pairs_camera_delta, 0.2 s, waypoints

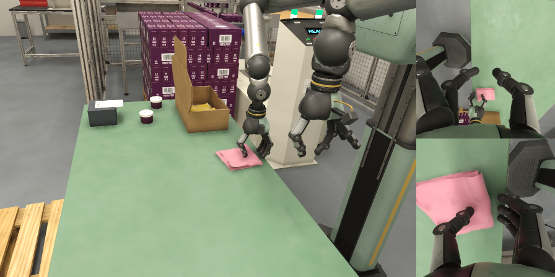R 165 50 1104, -1 88 48, 97 -11 22, 43, tips 0 -31 145, 23 30 147, 0 30 146, -23 30 147. L 237 25 699, -3 88 48, -96 10 -25, 24, tips 0 22 145, 23 -103 129, 0 -20 147, -23 -102 129. Base. Camera 587, 4 -88 -48

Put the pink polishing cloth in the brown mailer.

R: position x=+13 y=-1 z=+6 rotation rx=+0.3 ry=+0.3 rz=-0.5 grip=-1 thumb thumb_x=+0 thumb_y=+1 thumb_z=+0 index index_x=+0 index_y=+0 index_z=+0 middle middle_x=+0 middle_y=+0 middle_z=+0 ring ring_x=+0 ring_y=+0 ring_z=+0 | L: position x=+0 y=+0 z=+0 rotation rx=-0.1 ry=+0.0 rz=+0.0 grip=-1 thumb thumb_x=+0 thumb_y=+0 thumb_z=+0 index index_x=+0 index_y=+0 index_z=+0 middle middle_x=+0 middle_y=+0 middle_z=+0 ring ring_x=+0 ring_y=+0 ring_z=+0 | base forward=+0 left=+0 turn_left=+0.0
